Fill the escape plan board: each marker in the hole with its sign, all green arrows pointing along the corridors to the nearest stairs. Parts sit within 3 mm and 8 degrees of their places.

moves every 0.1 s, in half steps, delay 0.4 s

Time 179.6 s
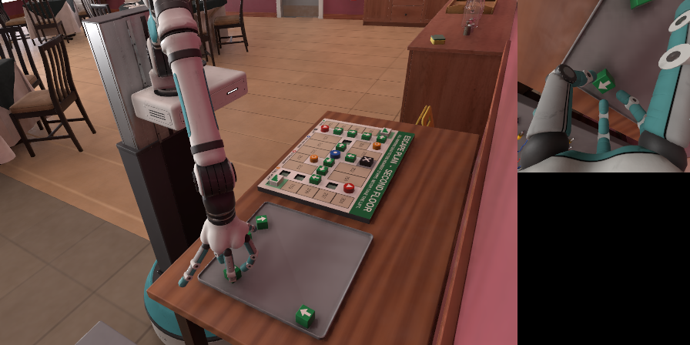C534 R466661395500600500571500430045t500469647i613464629m518525646r482525647l391464632e446517452

R498512501t500505500m498497500r503496500
R498504501t500505500m498497500r503496500
Rt500505500m498497500r503496500
R499490503t500500499m498497501r500499500
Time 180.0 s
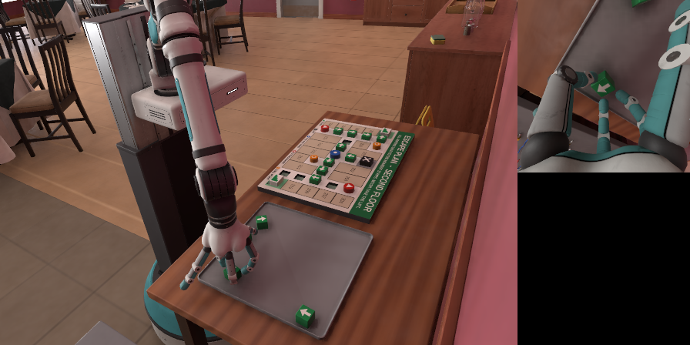C534 R466664395500600500572500430040t500473647i613464629m517523646r484523647l391464632e447518451

R499476503t500499499m499499500
R499460503t500505498i499500501m499498499r502496498l497499497
R498452501t500509497i496501504m498496497r504494497l499500499
R498468501t500511496i494502505m496495497r506492496l503501503
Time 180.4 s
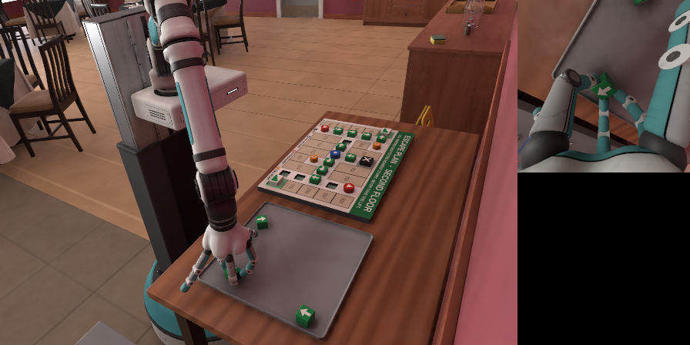C534 R466665394500600500572500430032t500477647i613464629m515520647r486520647l391464632e447519450

Ri494502505m496494497l505502504
R499498503i494502505l506502504
Ri494502505r504492496l505502504
Ri494502505l506502504
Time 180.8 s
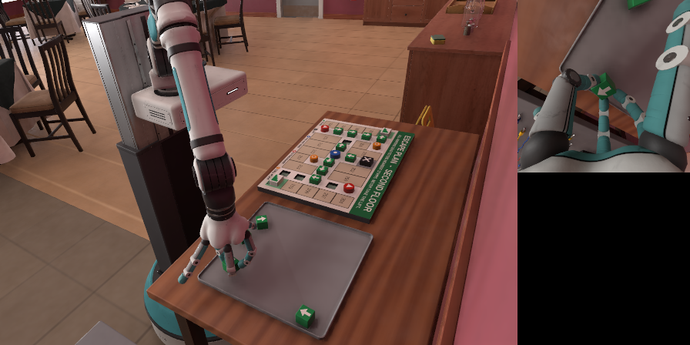C534 R466658395500600500572500430031t500477647i612464630m514520646r486519647l391465633e446515454

Ri494502504m497494497l506502504
R505494509500504500500i497501502l504501502
R517488520500510500500l504501502
R534486540500518500500i497501501l504501502
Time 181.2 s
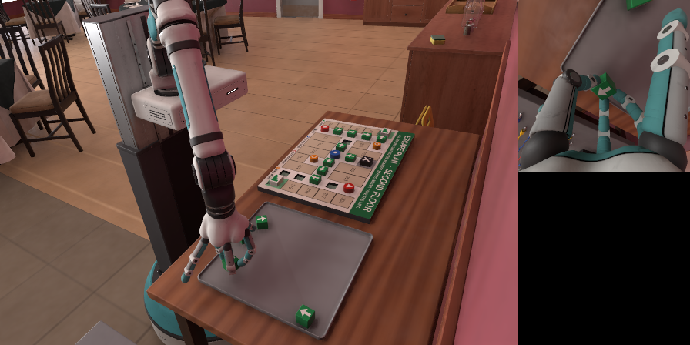C534 R466657395500600500572500430030t500478646i603467637m514520646r487519647l398467638e446514454

R551490561500528500500l505501503
R564494578500536500500i497501502l504501502
R574496588499540498500i495502503
R580498594499542498500
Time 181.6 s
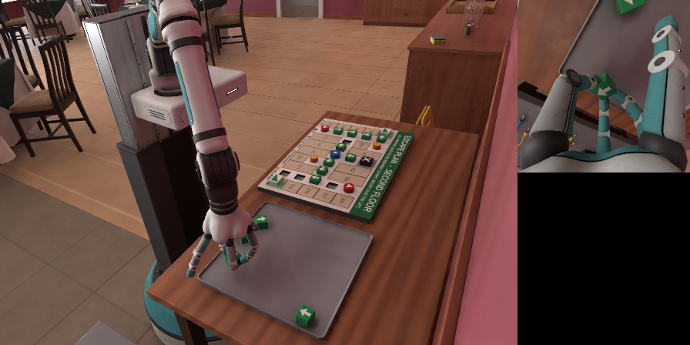C534 R469656397500600500568500426030t500478647i599468640m514519646r487519647l404469642e447513456

R579498597502544499500i498501501r503492496l502501501
R578498595502546499500i498500500
R578498595502546499500
R580498594501544497500i498500501r503492497
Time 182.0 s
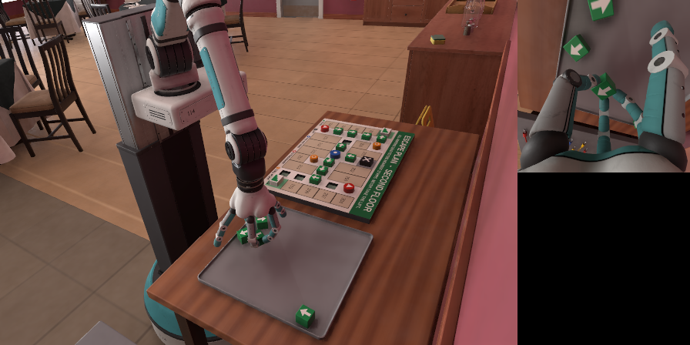C534 R484655414500600499545499411030t500478647i594470643m514519646r487519647l409470644e454508463

R580498594501544497500
R579498592502544499500
R579500592502544499500
R580500594502546499500
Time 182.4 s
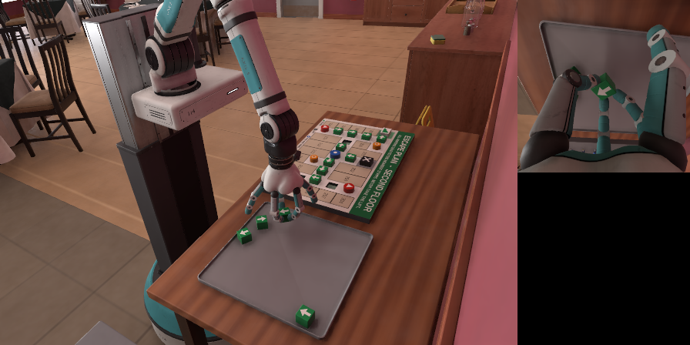C534 R501655435499600500513500401030t500478647i591470644m514519646r487519646l410471645e464506473

R578498595501546497500
R572498585501542497500
R560502572502534499500
R545508552502526499500
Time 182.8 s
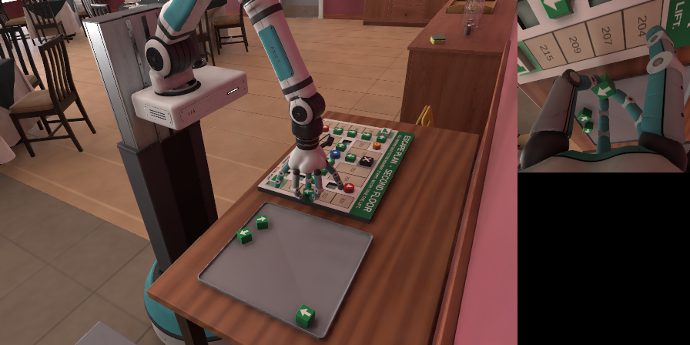C534 R519655455499600500480499402030t500478647i590471645m513519646r487519647l410471645e473505484

R527514533502516499500
R513510518502508499500
hold
Rm498493497
